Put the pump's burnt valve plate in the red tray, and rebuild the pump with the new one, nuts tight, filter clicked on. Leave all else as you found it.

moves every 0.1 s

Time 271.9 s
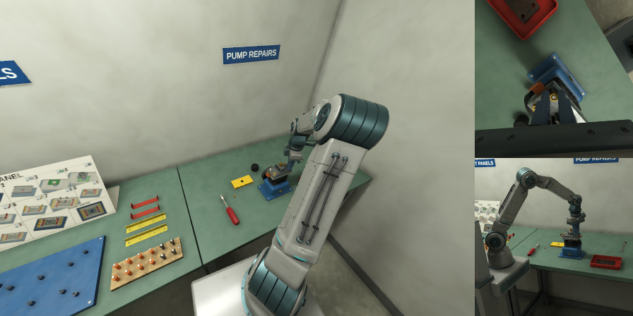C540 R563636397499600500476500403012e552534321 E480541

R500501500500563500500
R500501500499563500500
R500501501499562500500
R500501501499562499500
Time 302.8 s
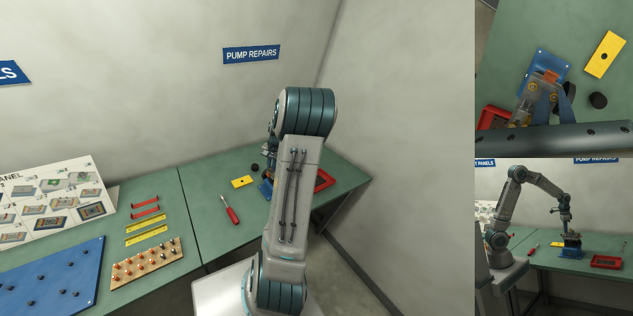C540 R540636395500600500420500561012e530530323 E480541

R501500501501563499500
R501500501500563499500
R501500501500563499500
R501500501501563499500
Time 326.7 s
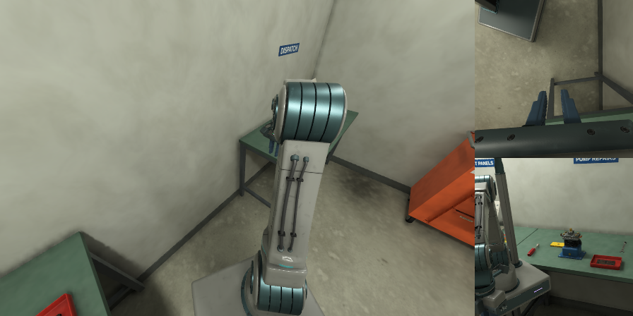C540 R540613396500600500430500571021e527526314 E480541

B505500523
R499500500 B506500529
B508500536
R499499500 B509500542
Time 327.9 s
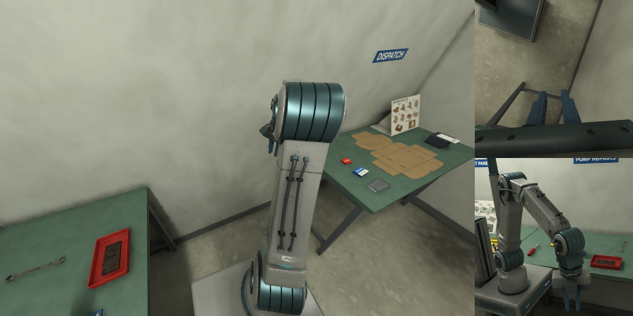C540 R539613396500600500430500571021e529526313 E480541

B519501587
R499500500 B519502590
B520502592
B521502594
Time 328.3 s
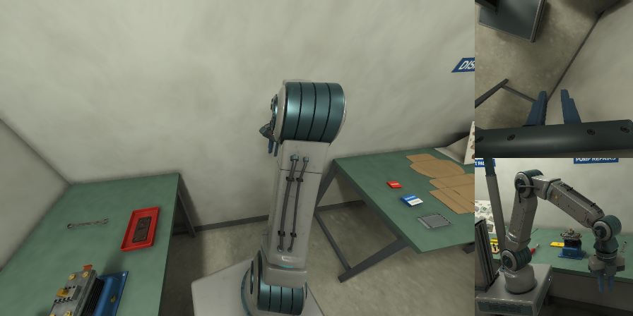C540 R539613396500600500430500571021e529526313 E480541

B521502593
B521502594
B521502593
B521502592
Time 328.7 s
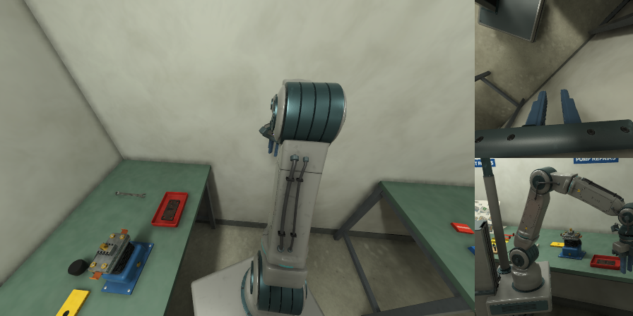C540 R539612396500600500430500571021e529526313 E480541

B520502591
B519502590
B519502587
B519502583
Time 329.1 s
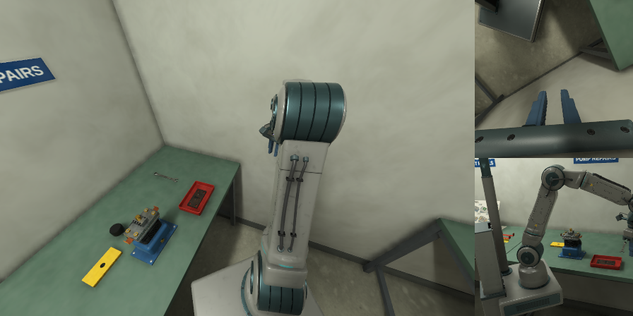C540 R539612396500600500430500571021e529526313 E480541

B518502579
B517502575
B516502570
B515501565
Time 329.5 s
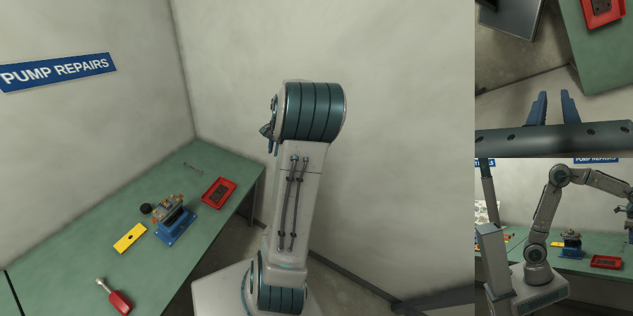C540 R539613395500600500430500571021e529526313 E480541

R501500500 B514501559
B512501554
B511501549
B509501544
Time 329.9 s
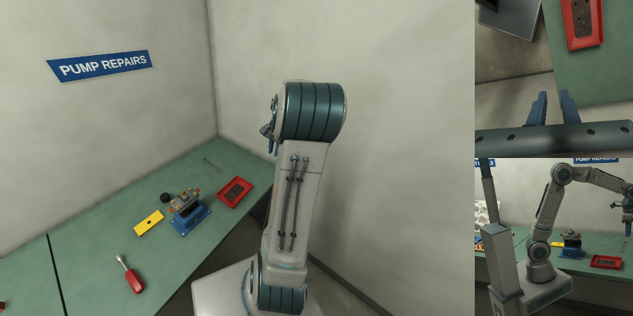C540 R539613395500600500430500571021e528526313 E480541

B508501537
B507501530
B505501523
R501500500 B504501516
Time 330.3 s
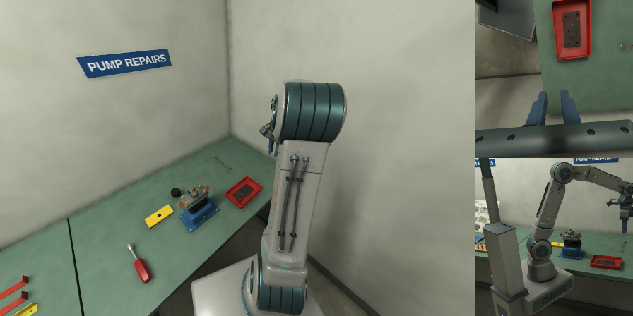C540 R539613395500600500430500571021e528526313 E480541

B502501509
hold
R501500500
hold
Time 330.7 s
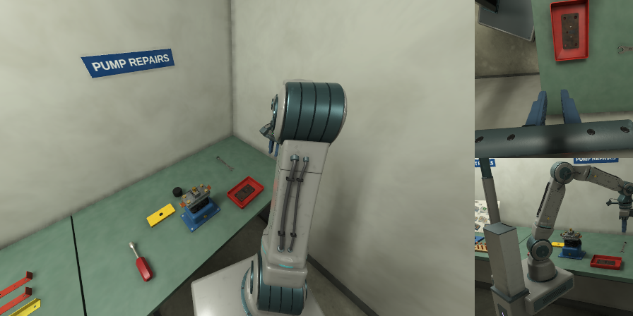C540 R539612395500600500430500571021e527526314 E480541

hold
hold
B500500500 E507500
E530502
E562504
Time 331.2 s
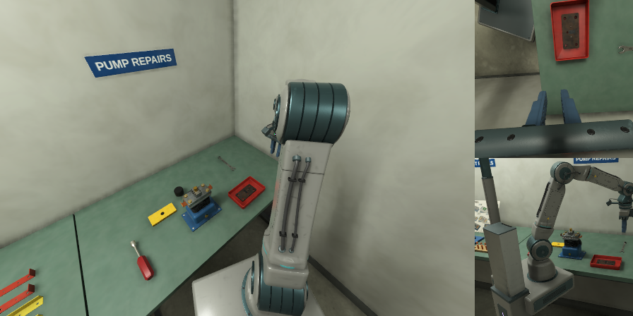C540 R544612394500600500432500573021e529526313 E481541

E592506
E606507
E598507
E569505
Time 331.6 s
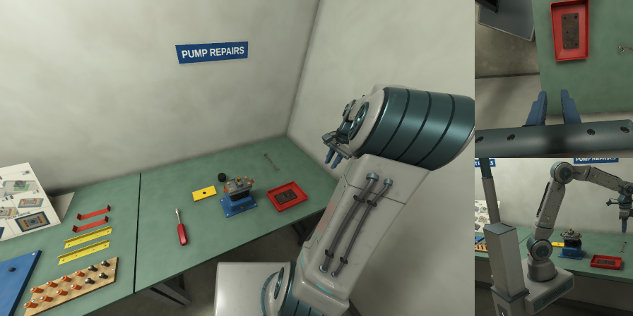C541 R601612366500600500464500593021e558525296 E503542

hold
hold
hold
hold
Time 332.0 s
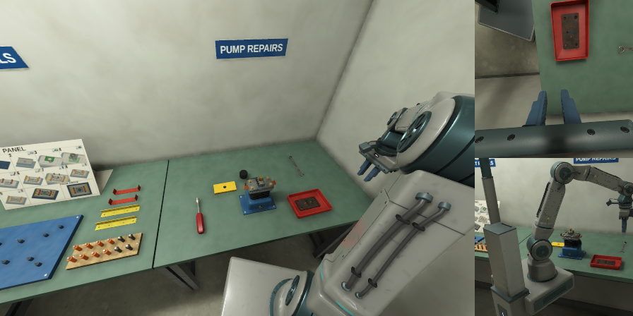C542 R618612352500600500477500597021e565525288 E511543

hold
hold
R497494508
R494489519500500500505
R489490535
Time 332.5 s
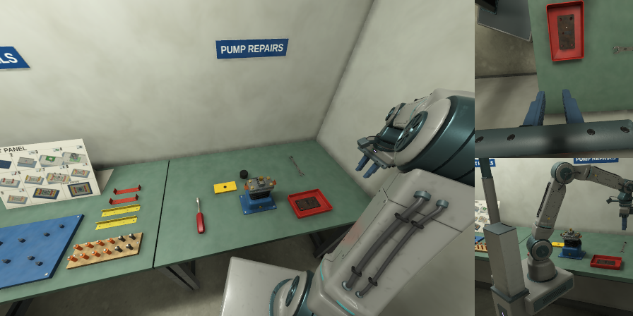C542 R617609357500600500477500597026e566525290 E511543

R484496546
R482502554
R481505556500499499500
R481509555500496499500
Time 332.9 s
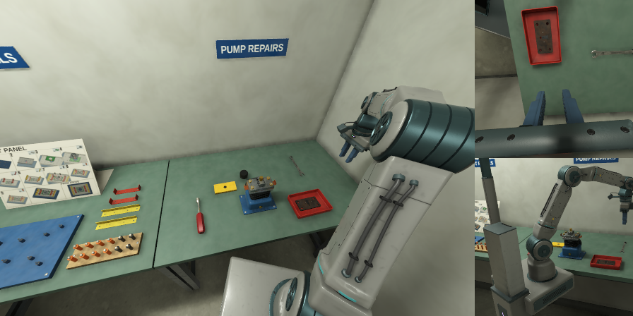C542 R609610378500600499476501597026e567531301 E511543

R481512555501490500500
R482516554501482500500
R482520553501475500500
R483526550500469500500
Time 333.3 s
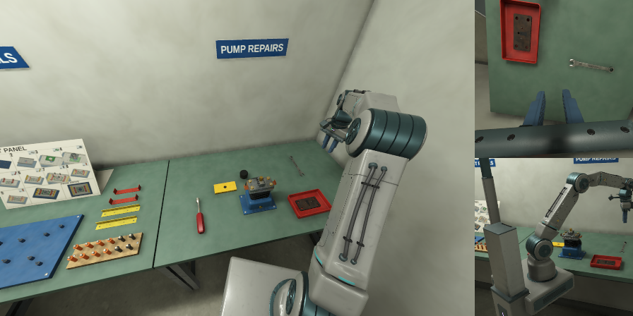C542 R601617399500600500450500587026e569542317 E511543

R483531547500466500500
R486537543500464500500
R487541539500463501500
R489546533500462501500
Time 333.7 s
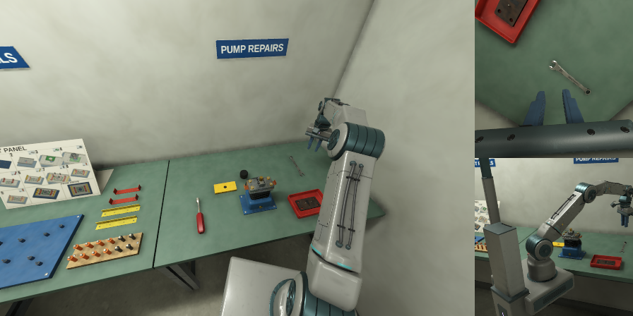C542 R595632416500600499414500552026e572558331 E511543

R490550528501462500500
R492554521501463500500
R494555516501466500500
R497555511500470500500
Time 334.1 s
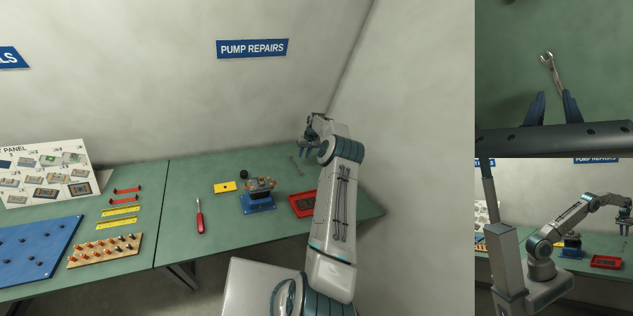C542 R592654424500600500400500504026e574573340 E511543

R498551507500474500500
R498542504500481500500
R499532501501488500500
R500517500
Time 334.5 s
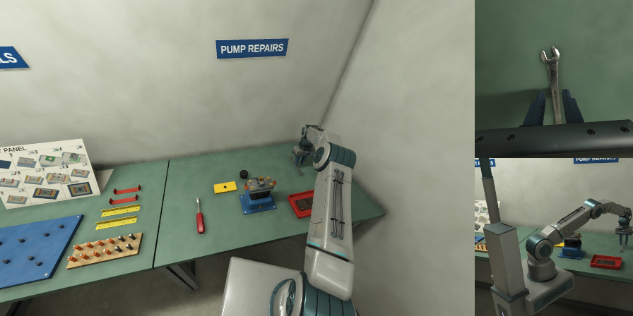C542 R592670426500600500402500480026e575583344 E511543

hold
R501499500500500500500
hold
R500500500
R500504498
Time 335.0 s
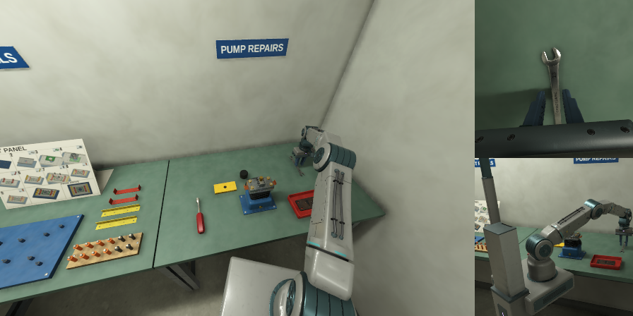C542 R592670426500600500402500480026e576584344 E511543

R501510494500499500500
R501514493500498500500
R501515495
R500512499
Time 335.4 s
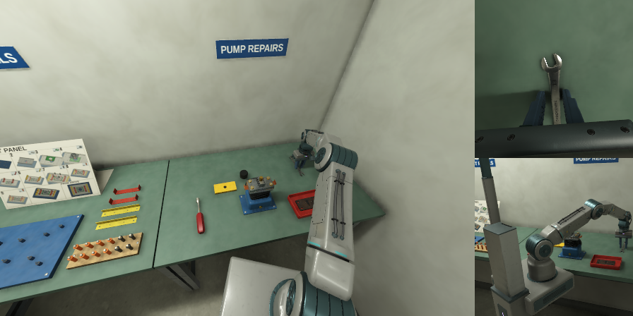C542 R592675424500600500402500478026e577584344 E511543

hold
R500501500
hold
hold
R500501500500500500474
